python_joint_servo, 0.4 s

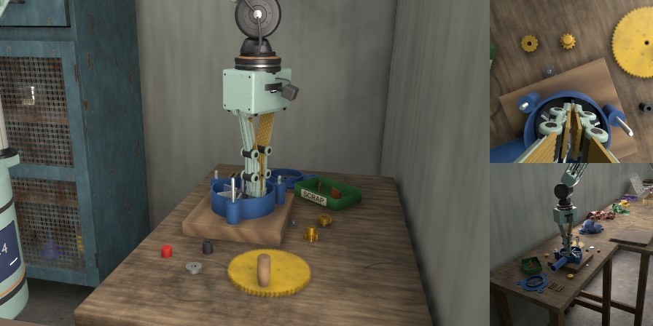R joints -9 32 114 0 35 38, 703 111 88, 0 0 -100, -48 -88 0, 2. Torso joints 30. Base. Camera 877 -734 407, -22 93 -30, 97 23 1
arm.servo_j([-0.164, 0.551, 1.986, 0.000, 0.608, 0.666])
arm.gripper.move(0.002)
torso.move(0.030)
base.move(0.000, 0.000, 0.000)

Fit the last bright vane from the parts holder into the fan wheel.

arm.servo_j([-0.164, 0.556, 1.991, 0.000, 0.596, 0.666])
arm.gripper.move(0.000)
